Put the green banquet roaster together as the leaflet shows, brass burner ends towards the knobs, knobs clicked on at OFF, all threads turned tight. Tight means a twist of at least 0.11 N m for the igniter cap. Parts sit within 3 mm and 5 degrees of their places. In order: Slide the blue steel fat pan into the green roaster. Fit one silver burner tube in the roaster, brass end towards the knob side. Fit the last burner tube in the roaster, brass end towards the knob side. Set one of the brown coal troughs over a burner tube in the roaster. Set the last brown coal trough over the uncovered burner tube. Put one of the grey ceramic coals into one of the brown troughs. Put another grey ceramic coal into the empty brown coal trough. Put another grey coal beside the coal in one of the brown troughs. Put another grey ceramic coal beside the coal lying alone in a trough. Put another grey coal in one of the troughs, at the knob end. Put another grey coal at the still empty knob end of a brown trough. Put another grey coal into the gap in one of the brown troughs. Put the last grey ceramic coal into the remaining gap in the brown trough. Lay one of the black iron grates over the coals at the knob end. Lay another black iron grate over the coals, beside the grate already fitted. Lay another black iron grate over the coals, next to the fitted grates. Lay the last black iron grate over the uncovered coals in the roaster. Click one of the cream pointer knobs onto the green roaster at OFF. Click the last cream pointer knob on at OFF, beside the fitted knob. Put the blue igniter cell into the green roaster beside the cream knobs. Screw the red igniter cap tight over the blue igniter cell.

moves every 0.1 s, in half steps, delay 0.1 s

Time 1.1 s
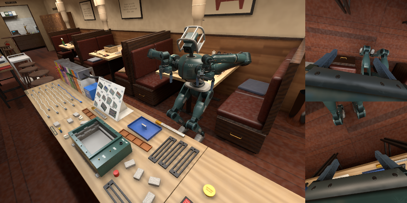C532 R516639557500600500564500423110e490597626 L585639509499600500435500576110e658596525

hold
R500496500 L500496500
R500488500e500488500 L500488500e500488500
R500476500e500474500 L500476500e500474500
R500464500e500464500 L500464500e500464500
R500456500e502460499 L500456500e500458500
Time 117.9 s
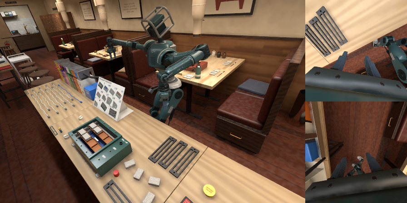C532 R372624710500600500544500590058e442594720 L507644462501600499494501600052e571567493

B500516540
B500520549
B500523558
B499525565
B499528571
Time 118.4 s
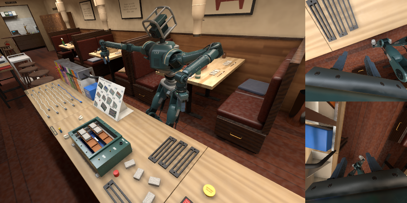C532 R359624673500600500527500596058e428594698 L537644453501600499477501597052e591567495

B499530576
B499530578
B499530579
B499531579
B499530577
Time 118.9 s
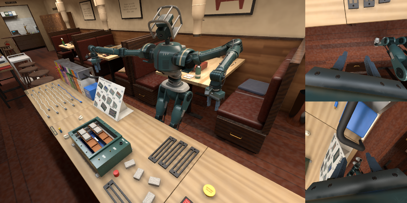C532 R354624610500600500499500600058e413594654 L587644450501600500450501586052e627567505

B499528573
B499526567
B500524560
B500521552
B500517544
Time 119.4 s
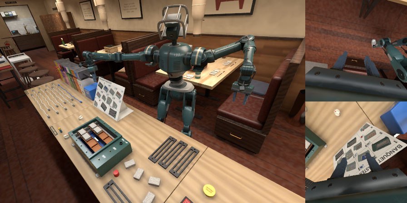C532 R364624555500600500473500596058e410594611 L630644459501600500430501571052e656567524

B500513534
B500509523
B500504511
B501501506
B505502511
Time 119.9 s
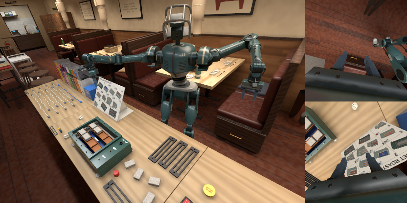C532 R372624536500600500464500593058e412594593 L645644465501600500423501564052e666567534

B509505522
B513508534
B517510545
B521512554
R499500498 B524514562
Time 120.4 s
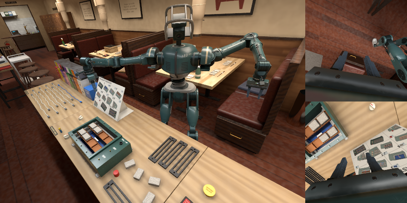C532 R378624508500600500454500589058e411594574 L658644470501600500416501555052e670567539

B526516568
B527517573
B528518577
B529519579
B530519579
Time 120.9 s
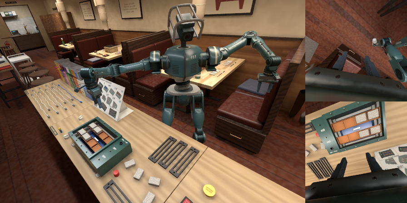C532 R404624449500600500432500573058e418594523 L684644487501600500405501530052e677567556

B529518577
B527517574
B525516569
B523514562
B521512554
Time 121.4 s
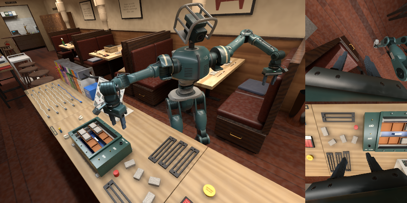C532 R447624397500600500414500552058e441594471 L706644511501600500400501503052e680567576

B517510545
B513508536
B509505525
B505503513
hold
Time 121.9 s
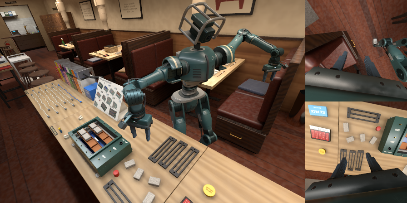C532 R474624376499600500408499539058e460594446 L714644525501600501401501489052e679567587

hold
hold
hold
hold
R496516500
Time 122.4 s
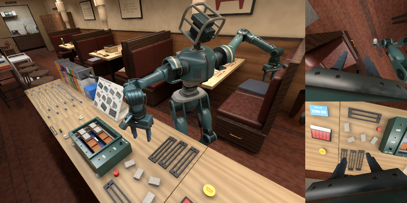C532 R474624376500600500408500539058e461594445 L714644525501600501401501489052e679567587

R490536504
R483566506500502500500
R477590505500504500500
R474608507500504500500
R472614508500504500500
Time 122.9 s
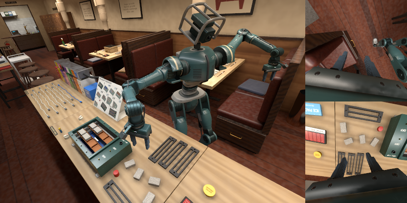C532 R470640377499600500409499541058e458597449 L714644525501600501401501489052e679567587

R472614508
R471612506500504500500
R471614506500504500500
R474610507
R476590508500502500500
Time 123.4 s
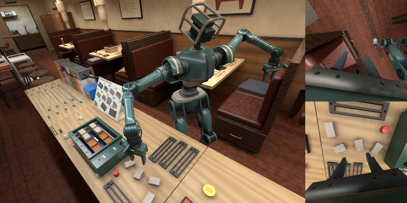C532 R462671379499600501410499543058e456601452 L714644525501600501401501489052e679567587

R483566506
R490542504498502501500
R494524501
R497510499
R499504498
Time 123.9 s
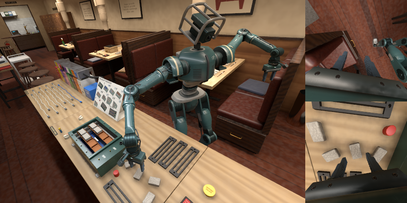C532 R458684380499600500410499544058e457606451 L714644525501600501401501489052e679567587

R500502500
hold
hold
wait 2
R500516500
R500534500
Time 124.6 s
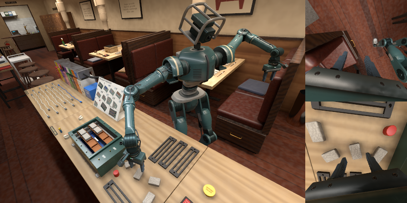C532 R458685380499600500410499544058e457606451 L714644525501600501401501489052e679567587

R502548499
R500550500
R500540500
R500524500
R502510499
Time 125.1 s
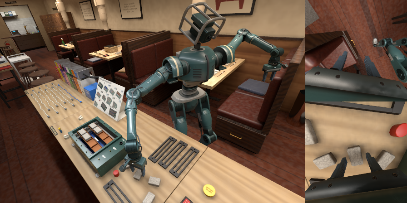C532 R458696380499600500410499544058e460611449 L714644525501600501401501489052e679567587

R500504500
R500502500
hold
R500500500502502499473
hold
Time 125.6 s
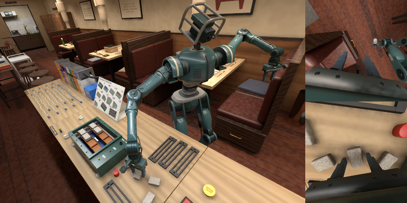C532 R458697380499600500410499544058e461612448 L714644525501600501401501489052e679567587

R500500500499500498500
hold
hold
hold
R500500500501500502492
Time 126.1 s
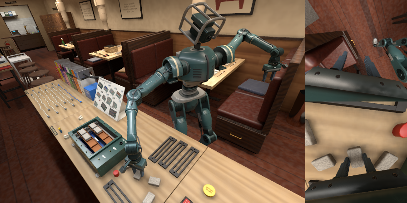C532 R458697380500600500411500545039e461612448 L714644525501600501401501489052e679567587

hold
R500500500500500500500
hold
hold
R500482500
R497462502500498500500
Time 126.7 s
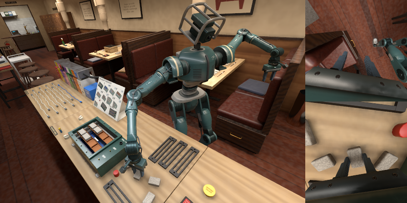C532 R458697380500600500411500545039e461612448 L714644525501600501401501489052e679567587

R489446512500492500500
R479438523500484500500
R458430543500472500500
R442428558500460500500
R430428569500454500500
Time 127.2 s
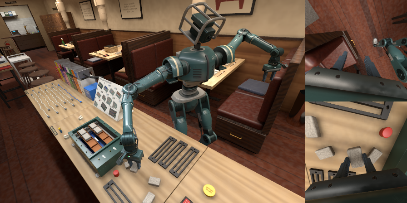C532 R453683385499600500406499534039e454603456 L714644525501600501401501489052e679567587

R429430575502450499500
R424444578502448499500
R420460583500444500500e480444567
R416474585500442500500e486454565
R413484587500440500500e490464560
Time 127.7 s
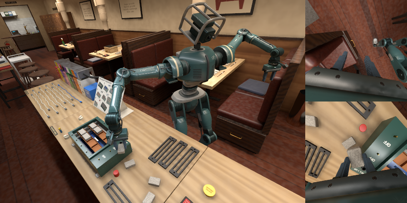C532 R434667406499600500401499487039e445585474 L714644525501600501401501489052e679566587

R412490590502438499500e495470553
R415494586500440500500e496478547
R426504574501448502500e497492537
R442514558500458500500
R466520536500474500500
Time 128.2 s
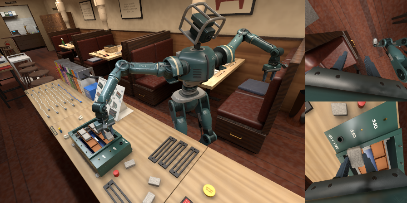C532 R411665428500600500421500438039e444578488 L714644525501600501401501489052e679566587

R483518515501488502500
R497514502
R500508500
hold
hold
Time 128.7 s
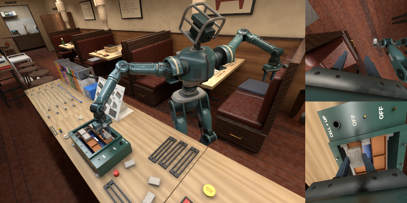C532 R407669433499600501430500429039e443579488 L714644525501600501401501489052e679566587

R502500499
hold
hold
R500500500
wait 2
R500514500499500498500
R500528500
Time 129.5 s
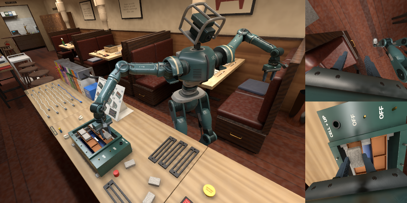C532 R407669433499600500429500429039e443579488 L714644525501600501401501489052e679566587

R500536500
R500534500
R500526500
R500516500498500501500
R500508500
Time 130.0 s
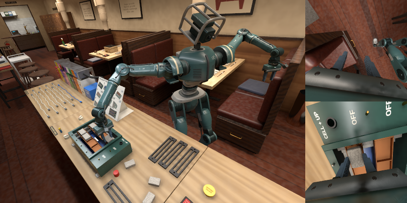C532 R407678433500600500429500429039e443583485 L714644525501600501401501489052e679566587

hold
hold
R500500500
hold
hold
R500500500500500500513
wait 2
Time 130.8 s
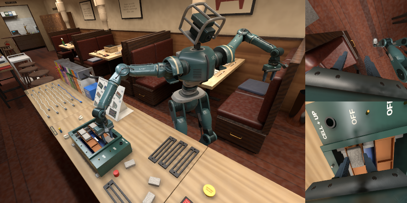C532 R407678433500600499429499429047e443583485 L714644525501600501401501489052e679566587

hold
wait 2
R500480500
R502460499
R507450493500498500500
R519452481500496500506
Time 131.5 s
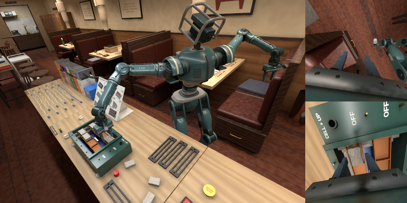C532 R407674433500600499429499429052e443581487 L714644525501600501401501489052e679566587

R546468457500494500500
R573486436502492499500
R590500421502490499500e502518466
R593508414500490500500e503530456
R594516413498490501500e506536445
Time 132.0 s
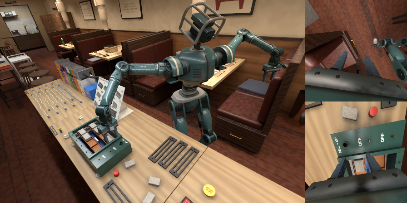C532 R421667420500600500434500425058e444580484 L714644525501600501401501489052e679566587

R594524416500490500500e511540439
R594528416500488500500e515550434
R593530414500488500500
R593526414499490498500
R594528416500490500500
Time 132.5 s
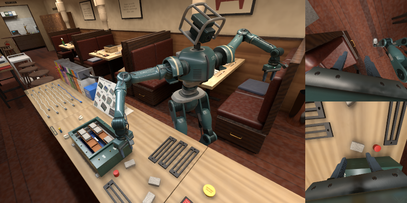C532 R446674397499600500442500418058e447592467 L714644525501600501401501489052e679567587

R594530416498488501500
R593530414498488501500
R589528419500490500500
R581524426500492500500e573536428
R561518443498494501500e561522446
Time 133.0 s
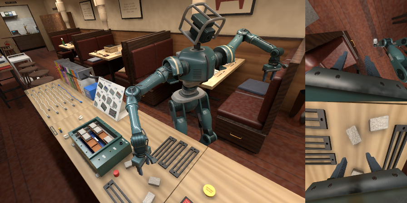C532 R471682374500600500450500413058e462608446 L714644525501600501401501489052e679567587

R539512464498494501500e541510467
R522508482
R511504491
hold
hold
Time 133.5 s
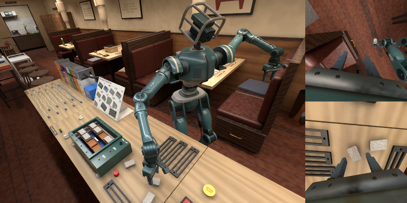C532 R481685365499600500454500411058e473611437 L714644525501600501401501489052e679566587

hold
hold
hold
R498500501
hold
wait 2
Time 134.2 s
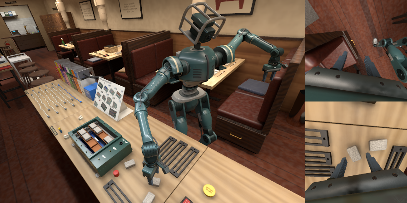C532 R481685365499600500454499411058e472611437 L714644525501600501401501489052e679566587

B497498502
B489492509
B478483519
B468475529
R496500500499500498500 B462470534
B460469536
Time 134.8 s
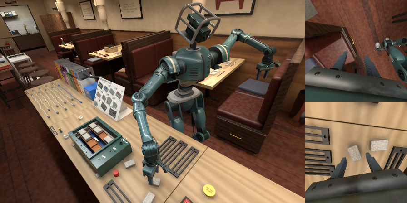C532 R481685366499600500458500409058e468611437 L705644538500600501401501484052e667566598

R500500500 B462471534
B467475529
B476482521
B488491511
hold
